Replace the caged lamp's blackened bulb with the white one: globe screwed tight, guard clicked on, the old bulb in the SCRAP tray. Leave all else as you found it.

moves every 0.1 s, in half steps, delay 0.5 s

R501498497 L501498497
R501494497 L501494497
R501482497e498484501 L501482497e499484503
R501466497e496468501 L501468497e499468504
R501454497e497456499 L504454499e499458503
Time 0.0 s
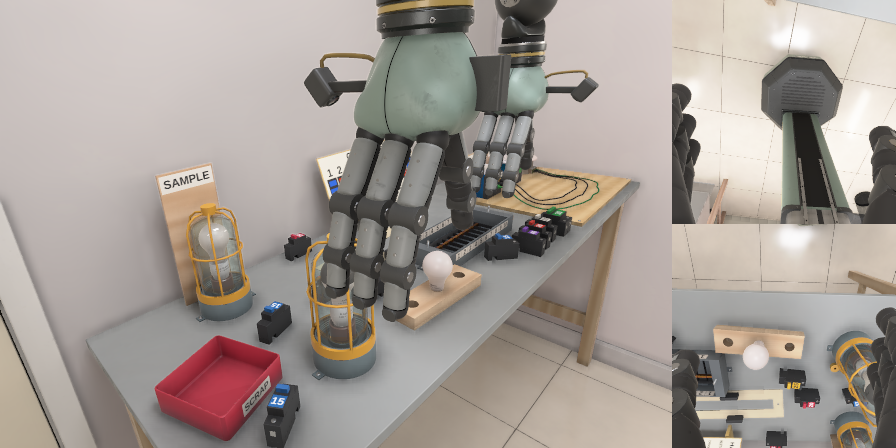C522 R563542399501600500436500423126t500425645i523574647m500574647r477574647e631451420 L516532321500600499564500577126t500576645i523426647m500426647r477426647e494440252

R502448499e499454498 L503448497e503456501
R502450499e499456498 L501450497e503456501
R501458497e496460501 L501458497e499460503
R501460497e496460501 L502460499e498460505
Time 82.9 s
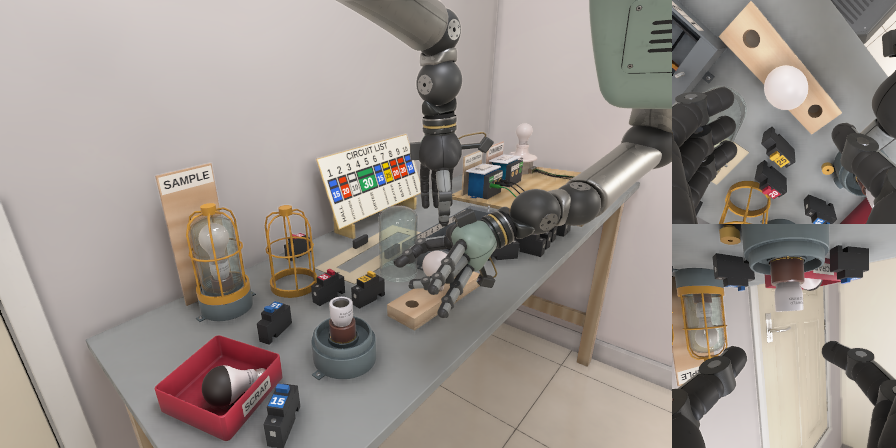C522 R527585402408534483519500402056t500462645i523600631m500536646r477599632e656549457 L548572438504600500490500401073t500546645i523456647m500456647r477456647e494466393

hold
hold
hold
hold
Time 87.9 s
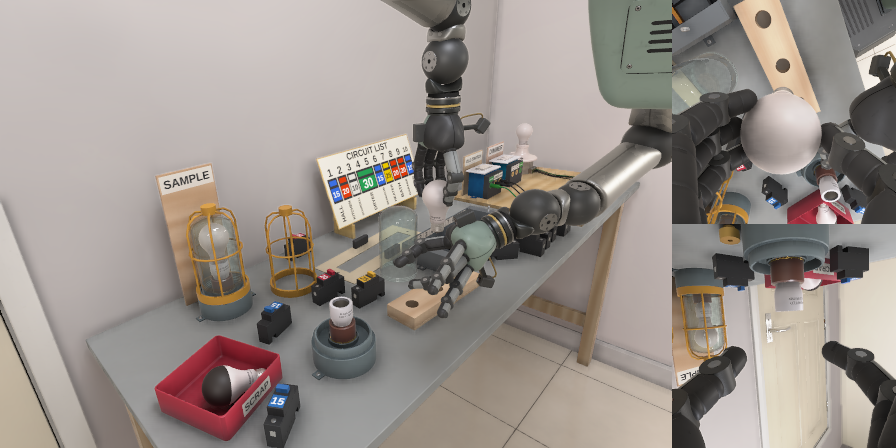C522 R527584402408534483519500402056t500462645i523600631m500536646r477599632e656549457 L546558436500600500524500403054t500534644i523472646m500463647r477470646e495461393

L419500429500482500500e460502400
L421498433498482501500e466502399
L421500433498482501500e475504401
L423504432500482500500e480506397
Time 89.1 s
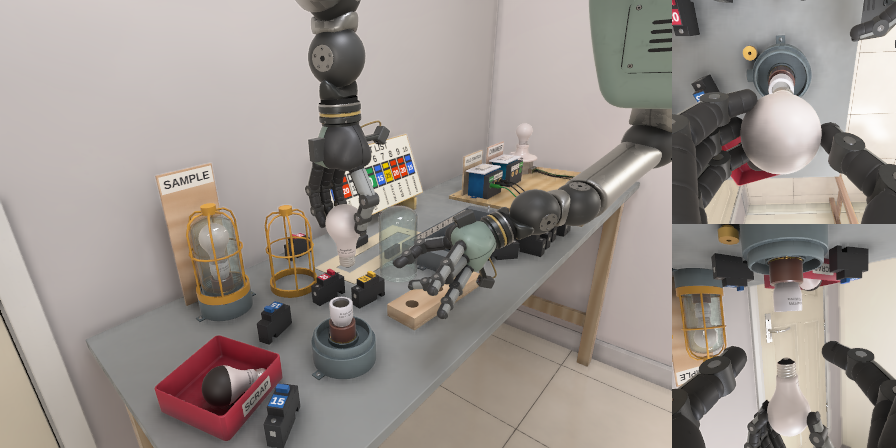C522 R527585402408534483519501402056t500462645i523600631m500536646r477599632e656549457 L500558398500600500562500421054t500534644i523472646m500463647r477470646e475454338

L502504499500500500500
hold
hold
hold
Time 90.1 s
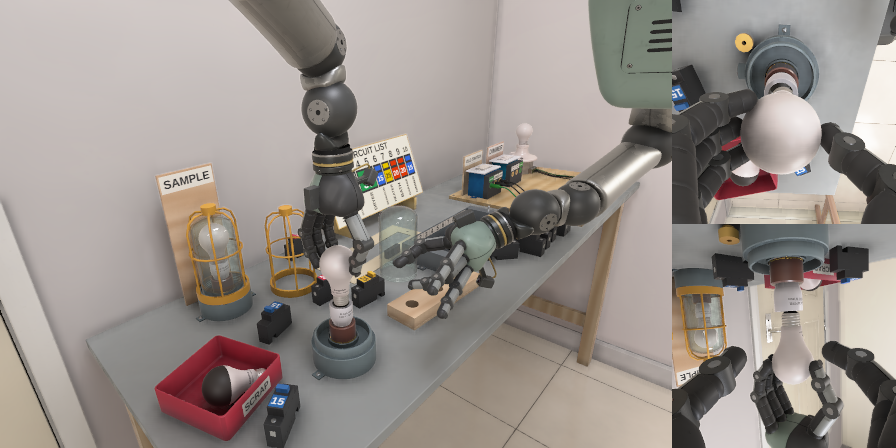C522 R527585402408534483519500402056t500462645i523600631m500536646r477599632e656549457 L498573396500600500568500427054t500534644i523472646m500463647r477470646e474464337

hold
L500500500
hold
L500504500
L500510500
L500512500t500474493i500511497
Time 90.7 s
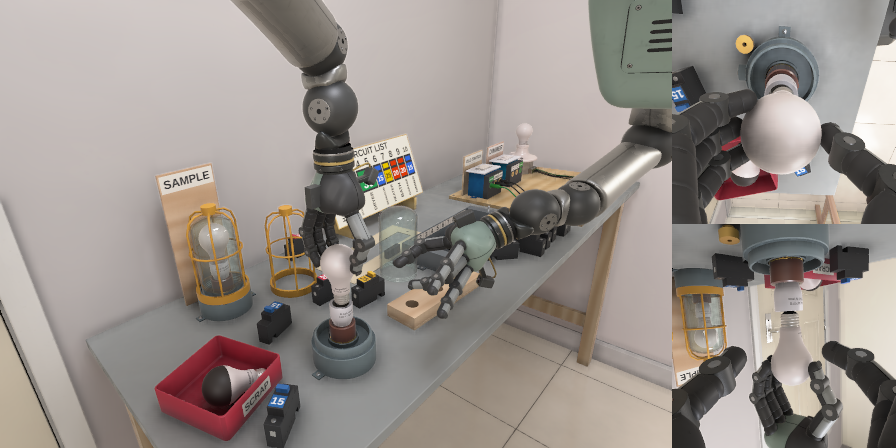C522 R527585402408534483519501402056t500462645i523600631m500536646r477599632e656549457 L498573397500600500568500427054t500534644i523472646m500463647r477470646e474464337

L502510499
L502506499
hold
hold
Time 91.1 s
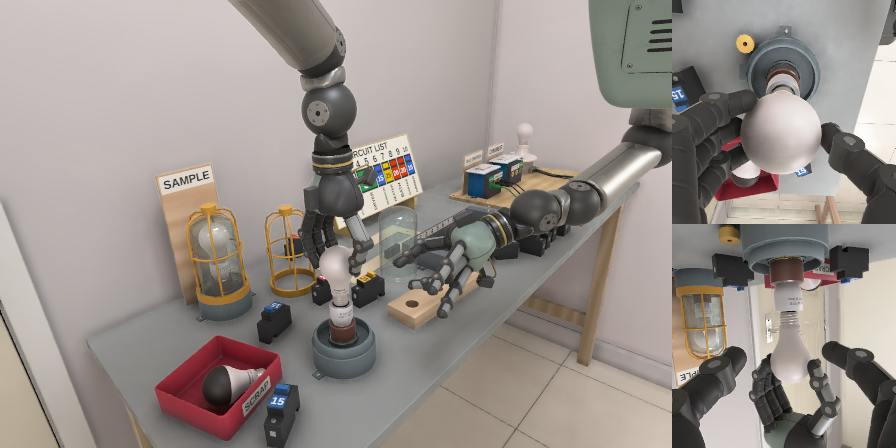C522 R527585402408534483519501402056t500462645i523600631m500536646r477599632e656549457 L498574397500600500568500427054t500534644i523472646m500463647r477470646e474465337

hold
L502502499500522500500
L502502499500548500500
L502502499500574500500
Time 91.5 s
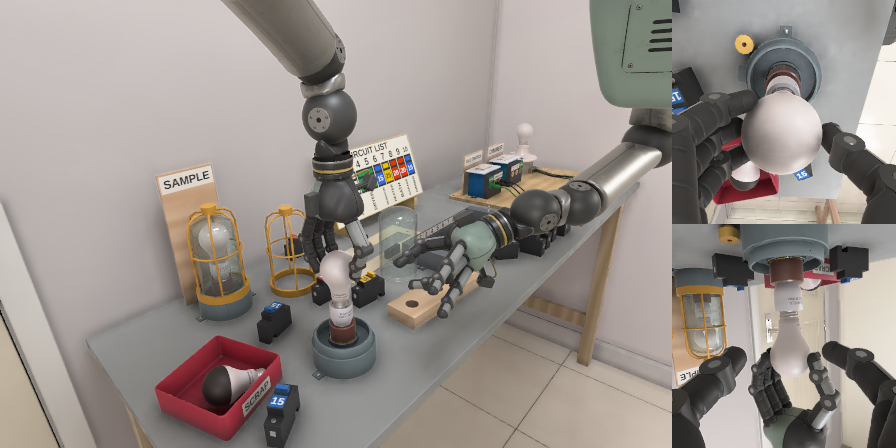C522 R527585402408534483519501402056t500462645i523600631m500536646r477599632e656549457 L498575397500600500568500427054t500535644i523472646m500463647r477470646e474466338

L500502500498596501500e501488515
L500502500498606501500
L503502501500608500500e499502498
L503502501500608500500
L503502501500606500500
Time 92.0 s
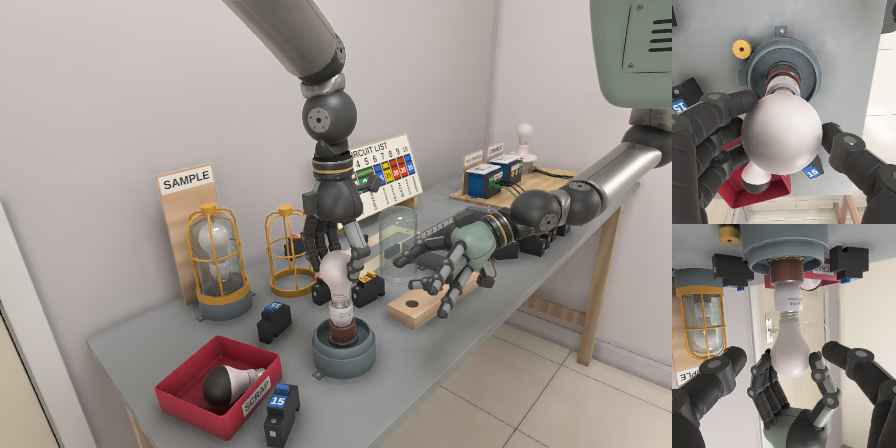C522 R527585402408534483519501402056t500462645i523600631m500536646r477599632e656549457 L498575397500600500555500416054t500535644i523473646m500463647r477470646e474466338

L503502501500606500500
L503502501500608500500e500508500
L503502503500608500500
L505502502500608500500
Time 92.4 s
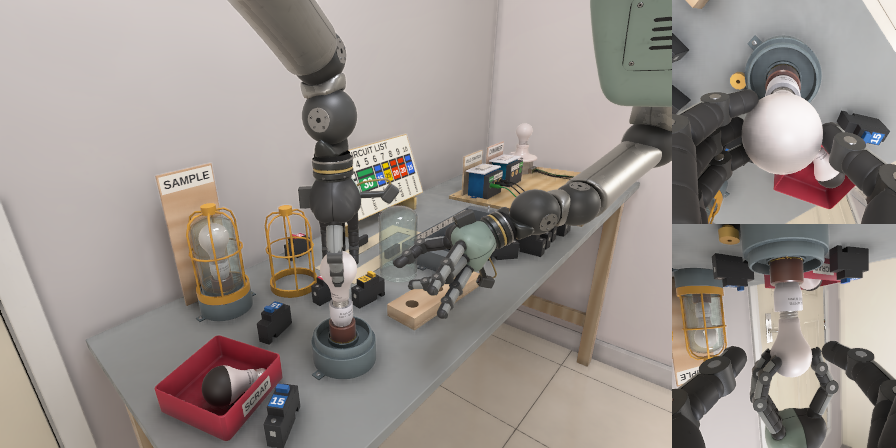C522 R527585402408534483519500402056t500462645i523600631m500536646r477599632e656549457 L498575396500600500483500402054t500535645i523473646m500464647r477471646e474464339

L505502502500608500500e501502508
L505502502498606501500e499510504
L505502502500608500500
L507502502500608500500
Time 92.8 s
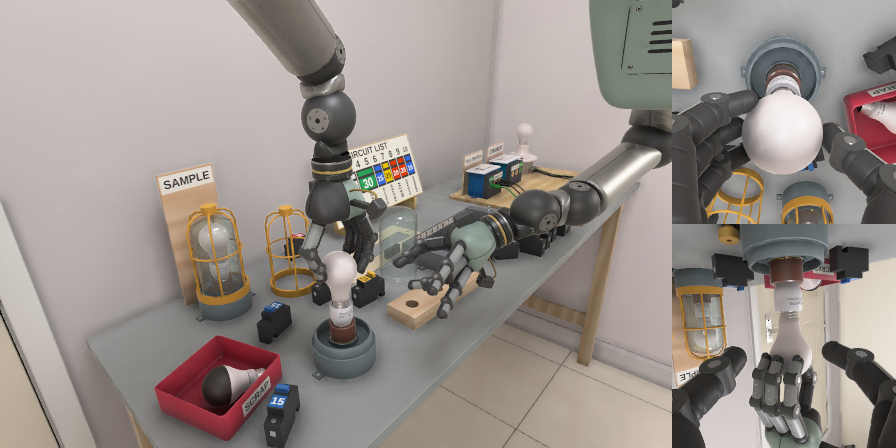C522 R527585402408534483519501402056t500462645i523600631m500536646r477599632e656549457 L497576396500600500417500444054t500535645i523473646m500464647r477471646e474464339

L507502502500608500500e500504506
L506502500500608500500
L506502500500608500500
L508502499498608501500
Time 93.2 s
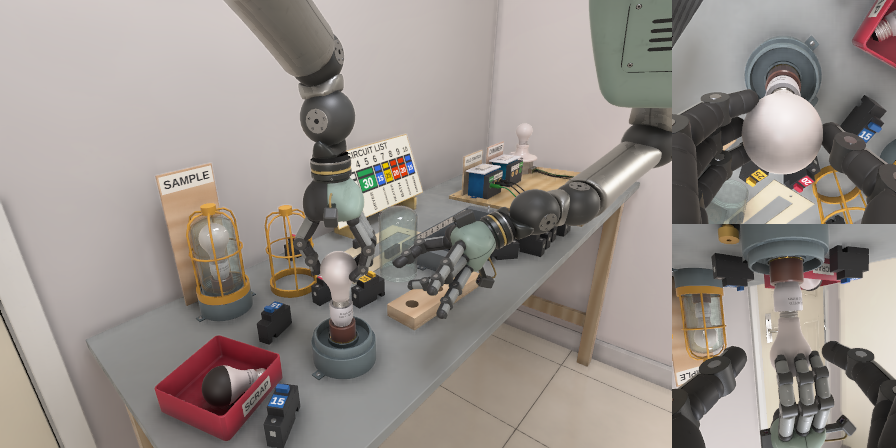C522 R527585402408534483519501402056t500462645i523600631m500536646r477599632e656549457 L497576396500600500402500520054t500535645i523473646m500464647r477471646e474464339

L508502499498608501500e499514498
Re499506503 L506502498500608500500e501514496
L506502498500608500500
L506502498500610500500e499498504
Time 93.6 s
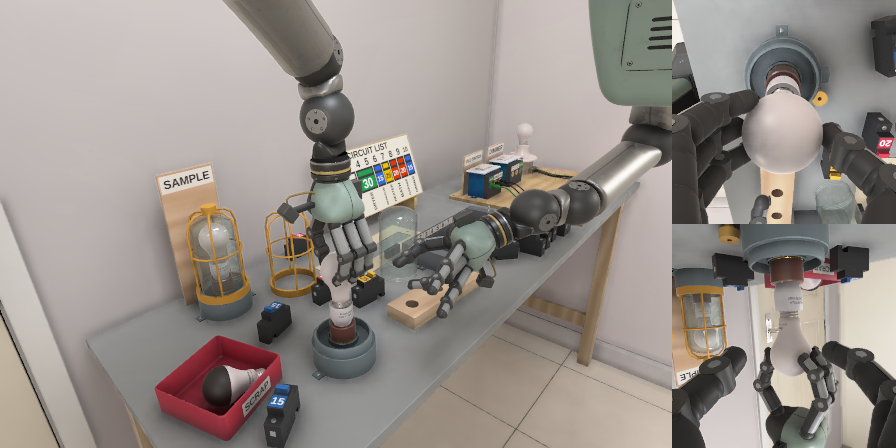C522 R527585402408534483519501402056t500462645i523600631m500536646r477599632e656548457 L497576397500600500447500585054t500535645i523473646m500464647r477471646e474464339

L505502496500608500500e500506500
L505502496500608500500t500479495i500507498m500516497r500509498
L505502496498608501500t500493499i500502499m500505499r500503499
L503502497498602501500t500501500i500499500m500499500r500499500
